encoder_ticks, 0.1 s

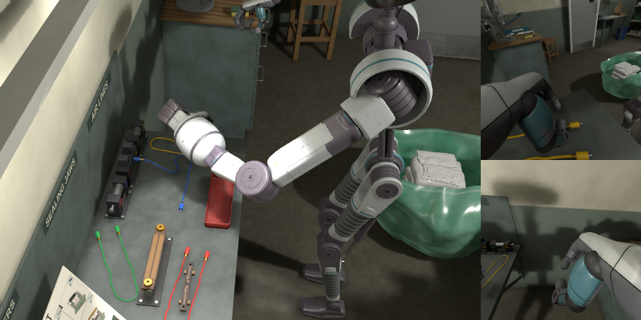R joints 53 102 -52 128 76 -35 62, 518 -426 332, 11 43 -90, 97 -25 0, 11, tips 24 36 134, 26 81 135, 9 54 93. L joints 60 24 -59 78 94 -84 -43, 596 -17 75, -41 3 -91, 7 100 0, 12, tips 24 -36 133, 26 -81 135, 9 -54 93. Torso joints 554. Base. Camera 327 1558 1464, 7 -73 -68, -99 -14 5
2650,3214,1453,3506,2912,1649,2752,11,24,36,134,26,81,135,9,54,93,2730,2316,1378,2938,3123,1088,1554,12,24,-36,133,26,-81,135,9,-54,93,554,0,0,2048

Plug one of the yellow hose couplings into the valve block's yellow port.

2650,3215,1452,3507,2913,1650,2752,11,24,36,134,26,80,136,9,54,92,2734,2283,1354,2872,3131,1049,1472,11,24,-36,133,25,-80,135,9,-54,93,554,0,0,2048
